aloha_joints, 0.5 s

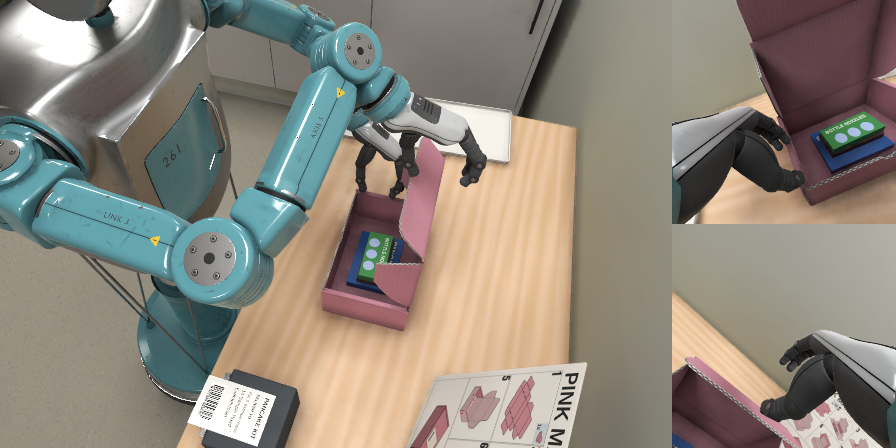R joints 95 11 -66 93 41 -99 66, 570 -6 320, 19 0 -98, 98 2 19, 59, tips 15 10 124, 21 84 125, 4 84 125. L joints 43 44 -51 127 30 -77 78, 462 124 94, 2 -37 -93, -99 -11 2, 45, tips 15 -17 124, 22 -77 125, 4 -77 125. Torso joints 303. Base. Camera 568 -504 848, -17 56 -81, 96 29 0
[0.755, 0.769, -0.893, 2.218, 0.522, -1.342, 1.355, 0.47, 0.015, -0.017, 0.124, 0.022, -0.077, 0.125, 0.004, -0.077, 0.125, 1.655, 0.189, -1.150, 1.631, 0.713, -1.734, 1.149, 0.62, 0.015, 0.010, 0.124, 0.021, 0.084, 0.125, 0.004, 0.084, 0.125, 0.303, 0.000, 0.000, 0.000]

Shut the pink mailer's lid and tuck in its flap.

[0.731, 0.766, -0.912, 2.210, 0.473, -1.322, 1.360, 0.48, 0.011, -0.015, 0.124, 0.022, -0.076, 0.125, 0.004, -0.077, 0.125, 1.610, 0.148, -1.135, 1.445, 0.796, -1.684, 1.046, 0.62, 0.015, 0.010, 0.125, 0.021, 0.085, 0.125, 0.004, 0.084, 0.125, 0.302, 0.000, 0.000, 0.000]
